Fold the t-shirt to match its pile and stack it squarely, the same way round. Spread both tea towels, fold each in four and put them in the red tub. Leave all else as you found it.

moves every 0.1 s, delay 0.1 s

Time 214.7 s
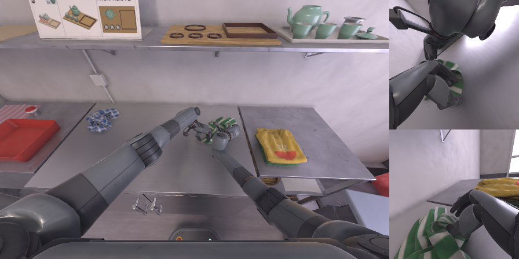C549 R560659393503565576597480514030t516523623i526570625m506570625r485571621e565618272 L520667376507600501400507496034t515478624i526428625m506428625r485428621e464585303 E500549

hold
Lt505500500
hold
R501501503 L500504498t505501500e496505500
R502502505 L500502499e493505499
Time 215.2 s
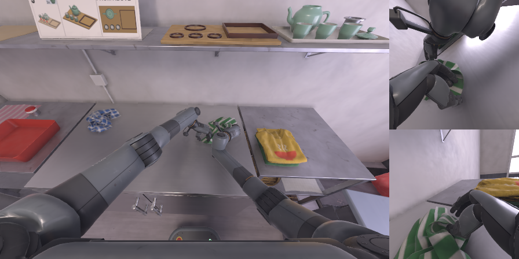C549 R560659393503565576597480514030t516523623i526570625m506570625r485571621e565618272 L520667376507600501400507496033t516478624i526428625m506428625r485428621e464585303 E500549

R502502506 L499501499e494505501
R502502506t500502501i500496500m500497500r500497500 Lt500498500i500505500m500503500r500503500e497502501
Rt500505501i499494500m500494500r500495500 L500501499t498496500i499507500m500506500r501506500e501501501
Rt500505500r500495500 L502501499t497496500e505500501
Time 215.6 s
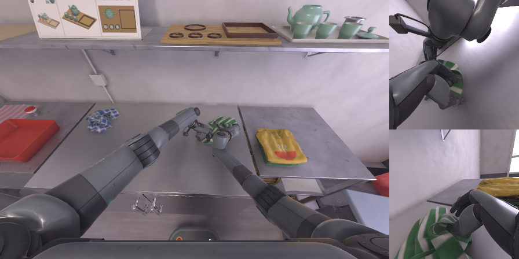C549 R561660395503565576597480514030t516524623i526569625m506570625r485570621e565617274 L520667375508600501400508496033t519478624i526429625m506428625r485429621e462586302 E500549

Rt500506500i499494500m500494500r500495500 Lt498496500i499507500m500506500r501506500
Rt500506500i499494500m500494500r500495500 L502502500t499495500i499507500m500506500r501506500e512493501
Rt500505500i499494500m500494500r500495500 L502502500i499507500m500506500r501506500
Rt500506500i499493500m500494500r500494500 L503502499t499495500i499507500m500506500r501506500
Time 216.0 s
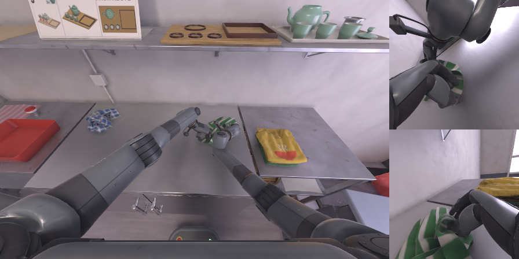C549 R561659395503564576597480514015t516530624i525562625m506562625r486564621e565616274 L521667376508600501400508496021t517475624i525438625m506436625r486436621e465584302 E500549

Rt500506500i499493500m500494500r500494500 L502502499t500494500i499507500m500506500r501506500
Rt500506499i499493499m500494499r500494500 L502502499t500494500i499508500m500506500r501506500
Rt500506500i499493499m500494500r501494500 L502502499t500493500i499508499m500506500r501506499
Rt500506500i499494499m500494500r501494500 L502502498t500493499i499507498m500506499r501506499e504498501
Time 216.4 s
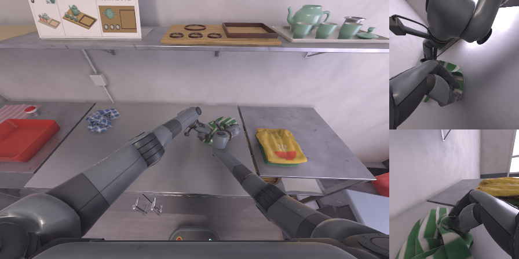C549 R561660395503565576597480514001t516537624i524554625m506555625r487557621e565616274 L522667375508600501400508496008t516470624i524446626m506443625r487444621e466584302 E500549

Rm500494500r501494500 Lt500493500m500506500r501506500e504498500
Rt501510497i499493498m500496498r500494499 Lt501493500m500506500
Rt503525490i499485494m500491495 Lt501494500r500503500
Rt505536483i498478490m500488493 Lt501491499
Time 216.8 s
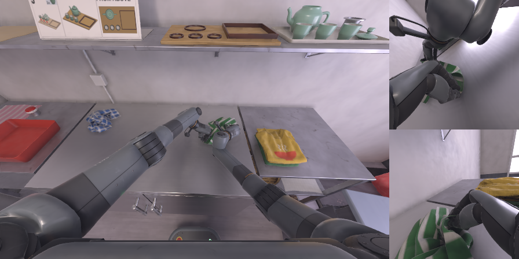C549 R561660395503565576597480514000t516537625i524552625m506552627r487550621e564616274 L522668375508600501400508496000t516465624i524452624m506450625r487450621e467583302 E500549

Rt506539480i498476488m500486493 Lt501490499
Lt501492499m500501499
Lt502482493i499509496m500505497
L501503500t504470486i499517492m500509495
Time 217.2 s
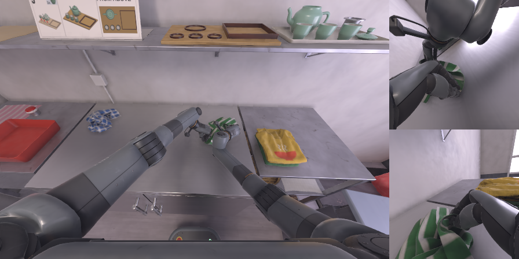C549 R561660395503565576597480514000t516541624i524550625m506551626r487547621e565616274 L522668375508600501400508496000t516461625i524450625m506452625r487452621e468583302 E500549

Lt506462480i498522489m500511493
Lt506464481
hold
Lt507466482
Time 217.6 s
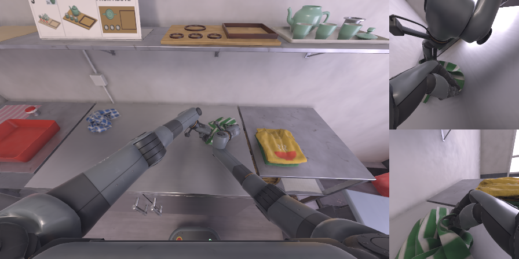C549 R561660395503565576597480514000t516541624i524550625m506551626r487547621e565616274 L522668375508600501400508496000t515457624i524452624m506452625r487452621e467584302 E500549

hold
L500500500
L500498501e494505502
L500495502e487508502
L499492501499501499500m500511494e481508500
L498489500e477510499
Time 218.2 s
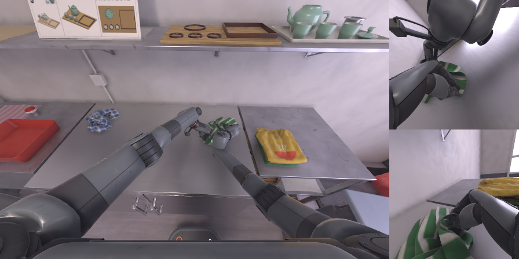C549 R561660395503565576597480514000t516541624i524550625m506551626r487547621e564616274 L522666375508600500400508496000t515457624i524452624m506452625r487452621e464585302 E500549

L496487498e473513498
L496486496t502501500i500499500m500499500r500498500e472512496
L495487493i500497500m500497499r500497500e472512494
L495488491i500498500r500497500e475510494
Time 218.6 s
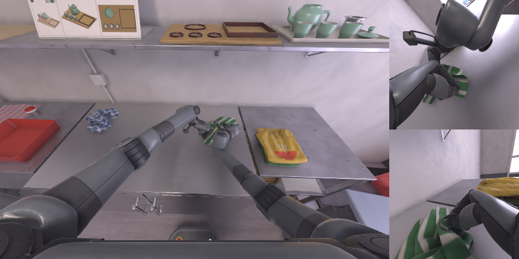C549 R561659395503565576597480514000t516541624i524550625m506551626r487547621e565616274 L521660374509600500400509497000t516459624i524450625m506451625r487451621e454589301 E500549

R500500500 L495490491500499500500t501493498i500502499m500500499e479508494
L497493493t502483494i499509496m500504498
L498496495500500500500t502489496i499507497m500503499
Lt501497499i500502499m500501500
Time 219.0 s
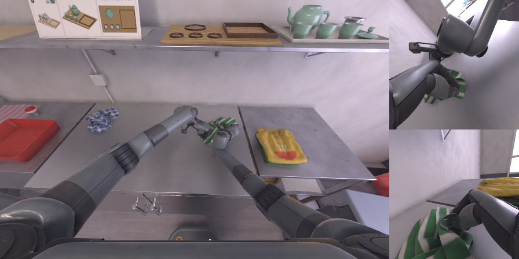C549 R561660395503565576597480514000t516541624i524550625m506551626r487547621e565616274 L519656371508600500400508496000t516457623i524448625m506449624r487449621e445593299 E500549

Lt501499499i500501500m500501500
Lm500500499
hold
Lt501497499
L501500500501500500500i500502499m500501500
L504500503503499501500t500499499i500500499m500499500r500498500
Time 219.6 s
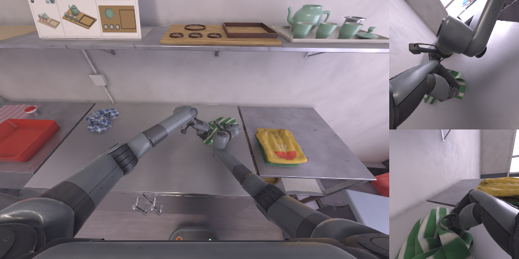C549 R561660395503565576597480514000t516541624i524550625m506551626r487547621e565616274 L518656370508600500400508496000t516458623i524448625m506449624r487449621e444594299 E500549

L508501505505497502500t500502500i500498500m500497501r500497500
L510501505506496502500t500510500i501489501m500492500r499492500
L509502504506496501500t500505500i500496500m500496500r500496500
L508503504506496501500t500508500i501493500m500492500r499492500
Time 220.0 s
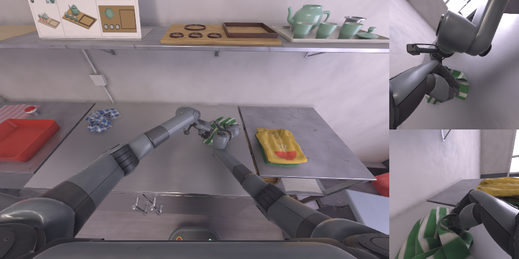C549 R561660395503565576597480514000t516541624i524550625m506551626r487547621e565616274 L521657372506600505400507493000t516459623i524446625m506447624r487447621e444594298 E500549

L507504504506496501500t500503500i500498499m500497500r500497500
L507504503506496501500t501508501i501493500m500492501r499492500
L506504502506496501500t501503501i500498500m500497501r500497500
L505505501506497502500t501507500i501493500m500492500r499493500
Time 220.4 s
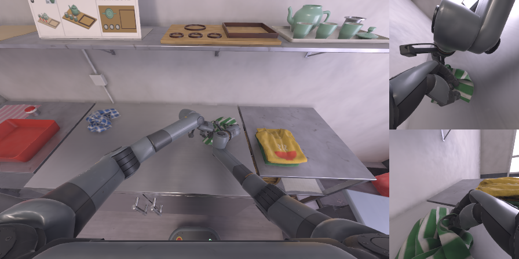C549 R561660395503565576597480514000t516541624i524550625m506551626r487547621e565616274 L524658374504599515401506487013t516468623i525438625m506439624r486439621e445596297 E500549

L504505501506497502500t500501500i500499500m500498500r500498500
L504506500505497501500t500506500i501493500m500493500r499493500
L503506499504498500500t500508500i501493500m500493500r499492500
L502507500502499500500t500507500
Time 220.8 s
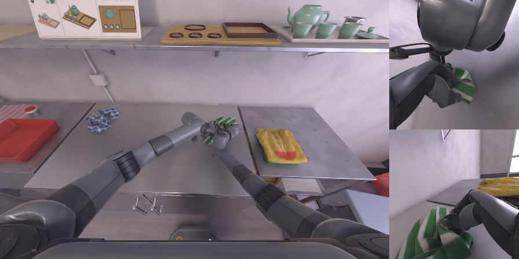C549 R561660395503565576597480514000t516541624i524550625m506551626r487547621e565616274 L526661375500597523402505482023t517473624i525433625m506433625r486433621e445599295 E500549

L501509500
L501510500r500499500
L501510500
L500509500
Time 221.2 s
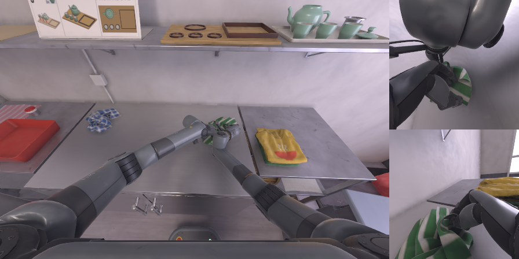C549 R561660395503565576597480514000t516541624i524550625m506551626r487547621e565616274 L527664375500597525402505481036t517480624i526427625m506426625r485426621e447600294 E500549

L500508499
L500508499
L500506500
L499507500i500499500
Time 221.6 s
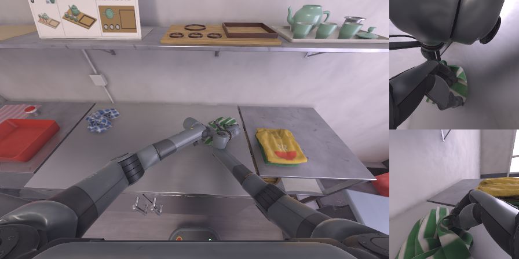C549 R561660395503565576597480514000t516541624i524550625m506551626r487547621e565616274 L527667375500597525402505481037t516481624i526427625m506426625r485426621e448600294 E500549

hold
hold
L499505500t501495500i500504500m500505500r500505500
L499503501
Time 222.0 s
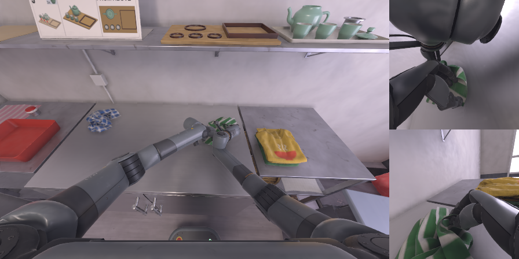C549 R561660396503564576597480514000t516541624i524550625m506551626r487547621e565616274 L528667376500597525402505481037t516481624i526427624m506427625r485426621e449600295 E500549

L500503501m500505500r500505500
Lt501495500i500504500m500505500r500505500
L500503500i500504500m500505500r500505500
Lt501495500m500505500r500505500
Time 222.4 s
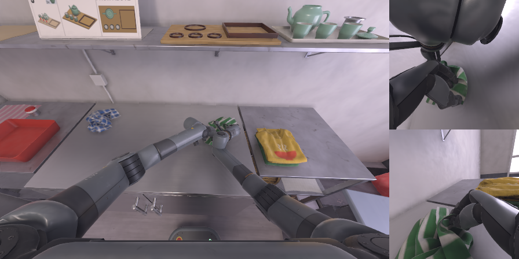C549 R561660395503565576597480514000t516541624i524550625m506551626r487547621e565616274 L528667375500597525402505481028t516477624i526431625m506433625r486433621e449600294 E500549

L500503500t501495500i500504500m500506500r500505500
Lt501495500i500504500m500505500r500505500
L500503501t500495500i500504500m500506500r500505500
L500503501t500495500i500505500m500506500r500505500
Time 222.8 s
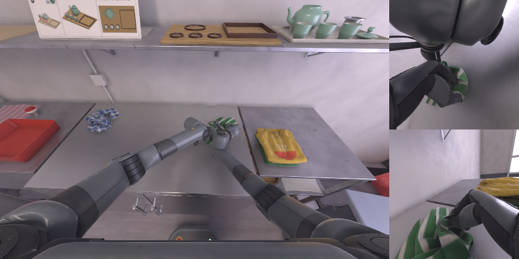C549 R561660395503565576597480514000t516541624i524550625m506551626r487547621e565616274 L528667375501597525402506481018t517472624i525434625m506440625r486439621e449600294 E500549

Lt500495500i500505500m500506500r500505500
L499503501t500495500i500505500m500506500r500505500
Lt500495500i499506500m500506500r500505500
Lt500495500i499506500m500506500r500505500
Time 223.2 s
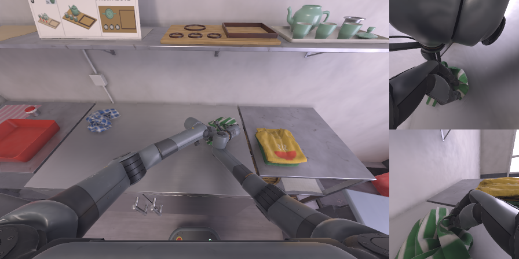C549 R561660395503565576597480514000t516541624i524550625m506551626r487547621e564616274 L529667376501597525402506481007t517466624i525438625m506447625r487445621e450600295 E500549

Lt500494500i499507500r500505500
Lt500494500i499508499m500503499r500505500
L498504500t500494500i499508499
Lt500493499i499508498
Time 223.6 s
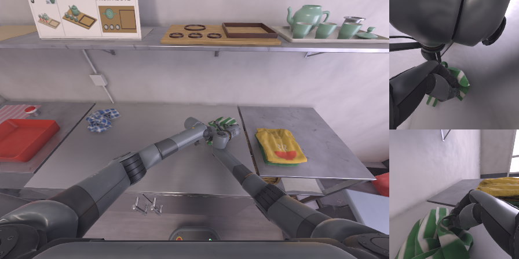C549 R561660395503565576597480514000t516541624i524550625m506551626r487547621e564616274 L529667376501597525402506481000t517461624i524445625m506451625r487451621e450600295 E500549

Lt500494499r500501500
Lt502485494i499508496m500506497
Lt504473488i499514494m500510495
Lt506465481i498519490m500512493
hold
Lt506467482
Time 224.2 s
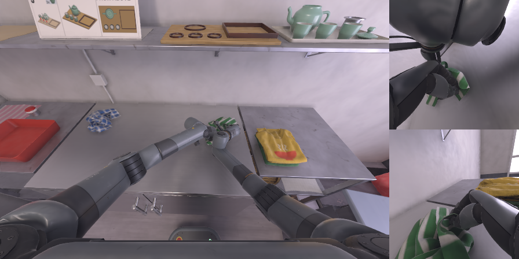C549 R561660395503565576597480514000t516541624i524550625m506551626r487547621e565616274 L529667376501597525402506481000t516456623i524449625m506452625r487452621e450600295 E500549

L498503500
R500498499 L496500499
R500495498 L494497497
R501492497 L493492495
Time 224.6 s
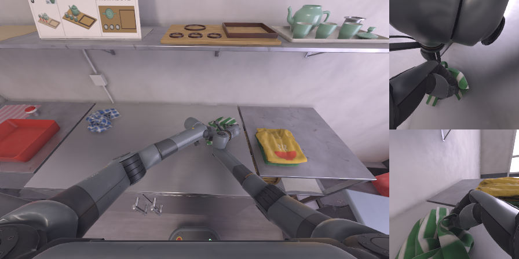C549 R561660395503565576597480514000t516541624i524550625m506551626r487547621e565617274 L529667375501597525402506481000t515455623i524449624m506451625r487452621e449600294 E500549

R501489497 L492489494t505474487i499516493m500510495
R501488496 L492487493t504481492i499512495m500508496
R501489495 L492487493t505477489i499514494m500509495
R501489495 L492488493t505474487i499517492m500510494
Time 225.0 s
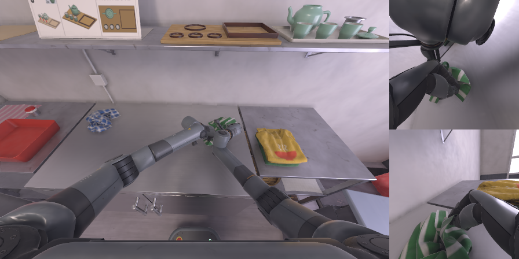C549 R562655394503565576597480514000t516541624i524550625m506551626r487547621e566618271 L525663373500597525402505481000t516455623i524448625m506451626r487452621e443601293 E500549

R501490496 L492489494t505471485i498519491m500511494
R501492497 L493490495t501503501i500501500m500498500r500496500
R501493498 L494492496m500498499
R501495499 L497495497
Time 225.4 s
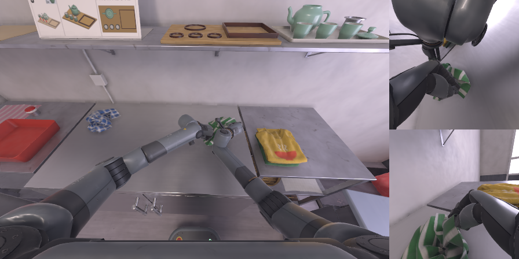C549 R562651392503565576597480514000t516541624i524550625m506551626r487547621e567619269 L522658370500597525402505481000t516455623i524448625m506451626r487452621e437602291 E500549

Lt500501500i500501500m500499500r500499500
R500500500 Lt501498499i500502499m500500499
Lt501499499m500500499
Li500501499m500501500
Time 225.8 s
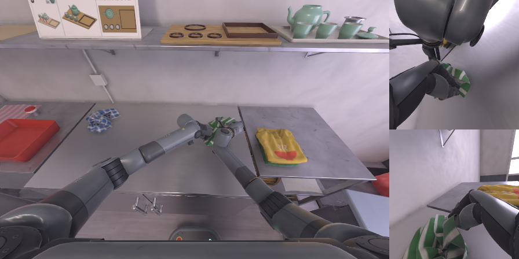C549 R562650392503565576597480514000t516541624i524550625m506551626r487547621e568619269 L521657369500597525402505481000t516458624i524448625m506449625r487448621e435602291 E500549

Lt501497499i500502499m500501500
Lt501496499i500503499
hold
hold
Li500502499
Lt500497499
hold
hold
Lt501497499
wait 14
Li500502500
hold
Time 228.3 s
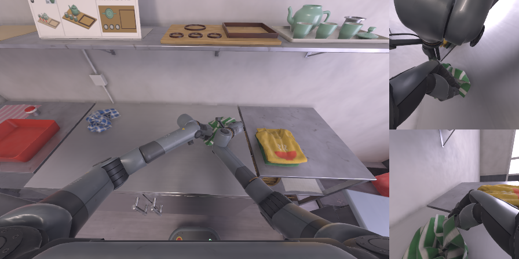C549 R562650392503565576597480514000t516541624i524550625m506551626r487547621e568619269 L521657369500597525402505481000t516458623i524447625m506449625r487448621e435602291 E500549

Li500502499
Lt500498499i500501499
hold
Li500502499
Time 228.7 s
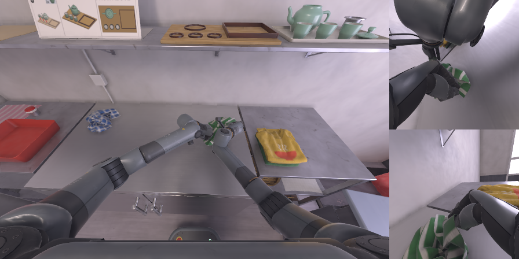C549 R562650392503565576597480514000t516541624i524550625m506551626r487547621e568619269 L521657369500597525402505481000t516458623i524447625m506449625r487448621e435602291 E500549

L501500501499498500500i500501500r500499500
L502500503497494500500t500502500i500498500m500497500r500497500
L503500505496492499500t500507500i501494500m500494500r499494500
L503500505495491499500t500512500i501489500m500488501r499492499
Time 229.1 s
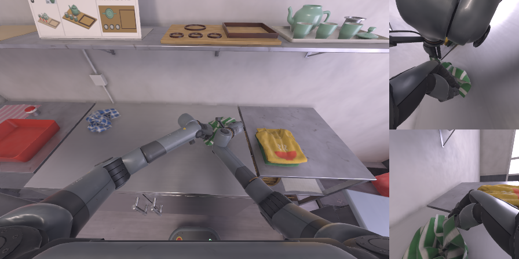C549 R562650392503565576597480514000t516541624i524550625m506551626r487547621e568619269 L521657370499598522403505476000t516459623i524446625m506448624r487447621e437602291 E500549

L503500505495491499500t500506500i500495500m500495500r500495500
L503501505495491499500t500508500i501493500m500493500r499492500
L504502505495491499500t500504500r500495501
L504502505495491500500t500509500i501492500m500491500r499491500
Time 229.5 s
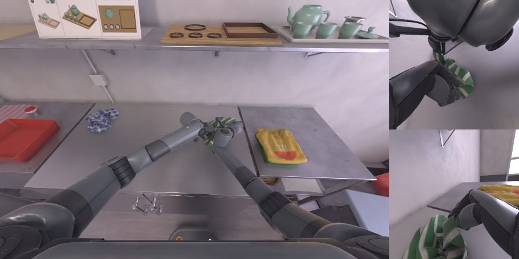C549 R562650392503565576597480514000t516541624i524550625m506551626r487547621e568619269 L523657372498599514407504462014t516469623i525437625m506439625r486438621e441602292 E500549

L504502505495492500500t501504500i500496500m500496500r500496500
L504502506495492499500t501507501i501493500m500492500r499492500
L505503505495491499500t501503501i500497500m500496500r500496500
L504503505496491499500t500508500i501493500m500492500r499492500
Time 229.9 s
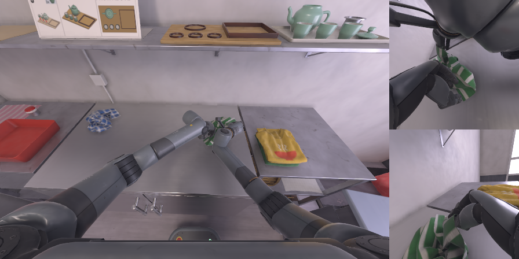C549 R562650392503565576597480514000t516541624i524550625m506551626r487547621e568619269 L524658374498600505413501451029t517476624i526430625m506431625r485430621e446601293 E500549

L505503505496492499500t500503500i500497500m500497500r500497500
L505503505497493500500t500506500i501494500m500494500r499494500
L506505505498495500500t500504500
L507508506
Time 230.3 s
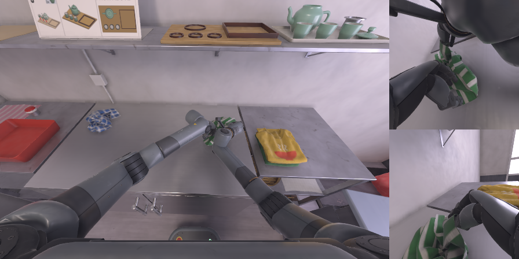C549 R562650392503565576597480514000t516541624i524550625m506551626r487547621e568619269 L527660376498600499419498441041t517482624i526424625m506424625r485424621e452600294 E500549

L508510505
L507512503
L504511502
L501509501
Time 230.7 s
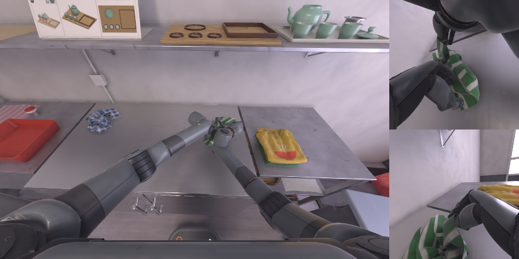C549 R562650392503565576597480514000t516541624i524550625m506551626r487547621e568619269 L530665378498600499420498440045t517484624i526422625m506422625r485422621e458597295 E500549

L499508500
L499508500
L500506500
L499506500
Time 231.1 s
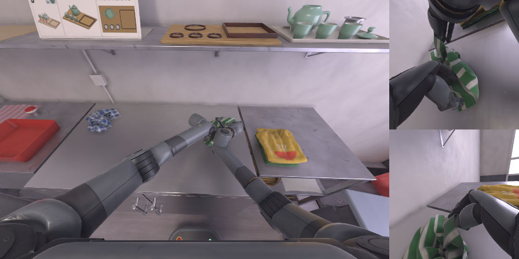C549 R562650392503564576597480514000t516541624i524550625m506551626r487547621e568619269 L530668379499600500420499440044t517484624i526423624m506423624r485422621e461597296 E500549

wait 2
Lm500498500
Lt500496500i500502500m500502500r500503500
L498504499t500494500i500504500m500504500r500505500
hold
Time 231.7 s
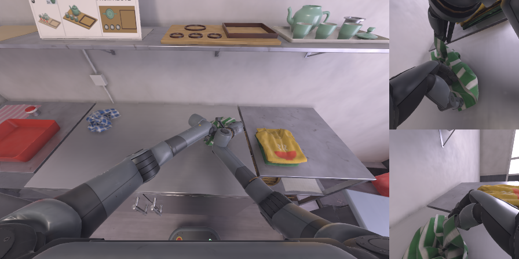C549 R562650392503564576597480514000t516541624i524550625m506551626r487547621e568619269 L531668379499600500420499440042t517483624i526424624m506424624r485423621e462596296 E500549

Lt500495500i500504500m500504500r500505500
Lt500496500i500504500m500504500r500505500
Lt500496500m500504500r500505500
Lt500496500i500504501m500504501r500505500
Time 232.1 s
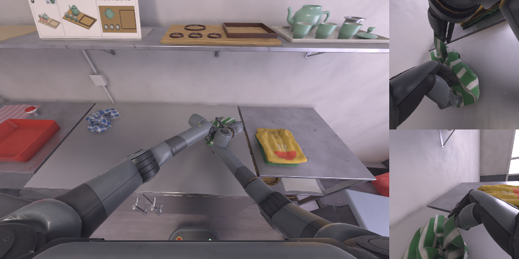C549 R562650392503564576597480514000t516541624i524550625m506551626r487547621e568619269 L530668379499600500420499440032t516477624i526428624m506429624r485430621e461597295 E500549

Lt500495500m500504501r500505500
Lt500495500i500504500m500505500r500505500
Lt500495500i499506500m500506500r500505500
Lt500495500m500506500r500505500
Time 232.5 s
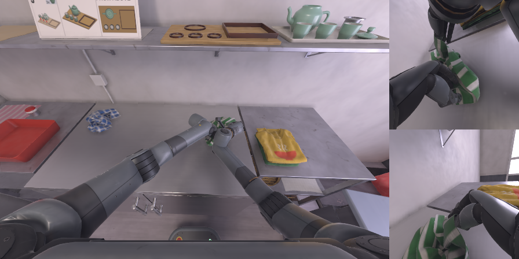C549 R562650392503564576597480514000t516541624i524550625m506551626r487547621e568619269 L530667379499600500420499440022t517472624i525432625m506434625r486436621e461597295 E500549

Lt500495500i500505500m500505500r500505500
Lt500495500i500505500m500505500r500505500
L498504500t500495500i500505500m500505500r500505500
Lt500494500i500505500m500505500r500505500
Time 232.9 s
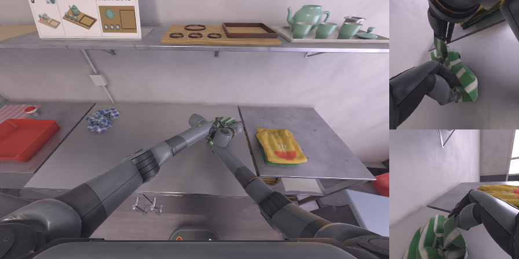C549 R562650392503564576597480514000t516541624i524550625m506551626r487547621e568619269 L530667379499600500420499440010t516467624i525439625m506441625r486442621e461597296 E500549

Lt500494500i500505500m500505500r500505500
Lt500494500i500505500m500505500r500506500
Lt501493500i500505500m500505500r501506500
Lt501492500i499506500m500506500r500505500
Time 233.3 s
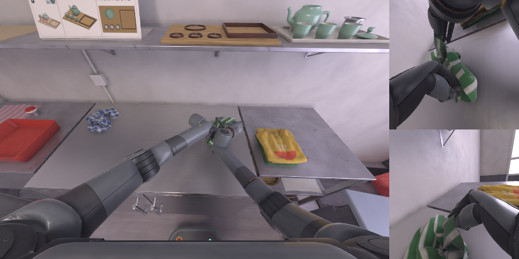C549 R562650392503564576597480514000t516541624i524550625m506551626r487547621e568619269 L530667379499600499420499440001t516463625i524444625m506446625r487448621e462596296 E500549

Lt501497499i499507499m500506499
Lt501495498i499507498m500503499
L498505499t502478493i499512496m500507497
Lt504464487i499517493m500510495
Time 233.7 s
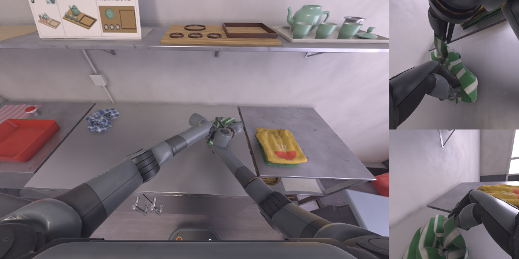C549 R562650392503564576597480514000t516541624i524550625m506551626r487547621e568619269 L530667379499600500420499440000t516464625i524447626m506448626r487452621e461596296 E500549

Lt506455479i498523489m500513493
hold
L499505500499500500500
L499505500
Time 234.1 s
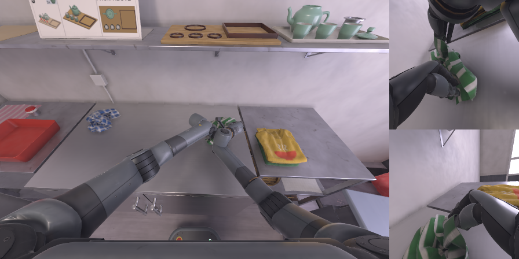C549 R562649392503564576597480514000t516541624i524550625m506551626r487547621e568619269 L530667379498600500420499440000t516461625i524446626m506447626r487452621e461596296 E500549

hold
hold
R500499500 L498503498
R501497499 L497500497
R502496498 L496497497
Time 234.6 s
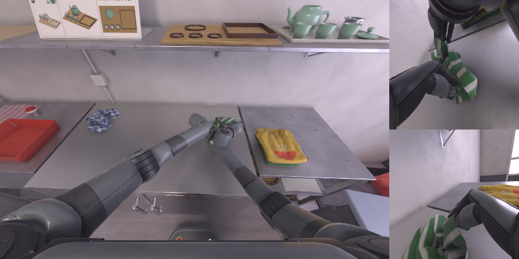C549 R562649392503564576597480514000t516541624i524550625m506551626r487547621e568619269 L530667379498600499420498440000t516461625i524446626m506447626r487452621e461597296 E500549

R501495496 L496495497
R500495495 L497492496
R500494496 L496491496
R501493496 L496490495
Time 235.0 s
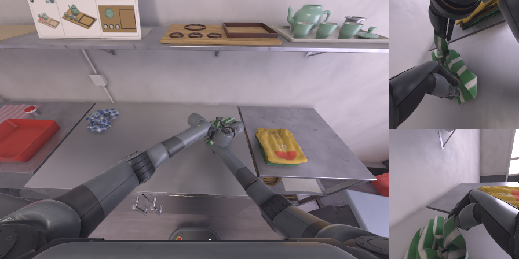C549 R563647390503565576597480514000t516541624i524550625m506551626r487547621e568620267 L529665377498600499420498440000t516461625i524446626m506447627r487452621e457599294 E500549

R500492495 L495490495e485503500
R500492495 L494489495
R500492494e505501496 L493487494
R499490494498497498500 L492486493501498499500
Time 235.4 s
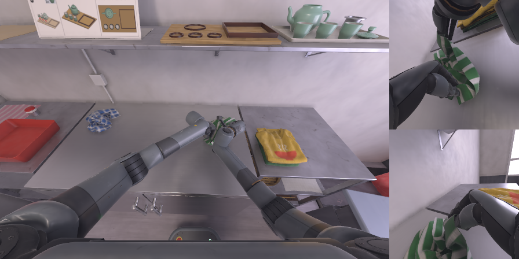C549 R563644388503565576597480514000t516541624i524550625m506551626r487547621e569620265 L526660375498600499420498440000t516461625i524446626m506447627r487452621e450600294 E500549

R499489493496493497500 L491485492502495498500
R500488492495491496500 L488483491503494497500
R499486491494490495500 L486481490503494497500
R498485491494489495500 L484480489503494497500
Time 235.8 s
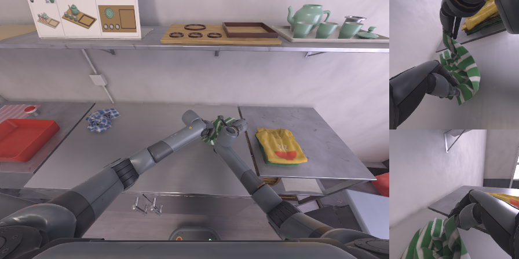C549 R563639385499568573595477523000t515542624i524550625m506551626r487547621e573621262 L522653372501600502423502436000t516461625i524446626m506447627r487452621e442604290 E500549

R498485490494489495500 L483478489503494497500
R498484490494489495500 L481477488503493497500
R497483489494489495500 L479475488504493497500
R497482488494489495500e517496495 L478474487504493497500
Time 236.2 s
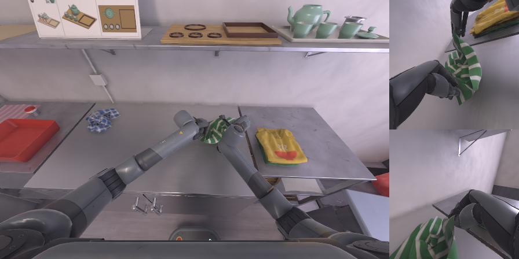C549 R562633380493575566587473540000t515542624i524550625m506551626r487547621e579621258 L515644367505600507431509429000t516461625i524446626m506447627r487452621e432608283 E500549

R497482488494489494500 L478473487503493497500
R496481489494488494500 L478473487503493497500
R496480489494488495500t507535482 L478473488503493497500
R495480489493488495500 L480474489503492496500
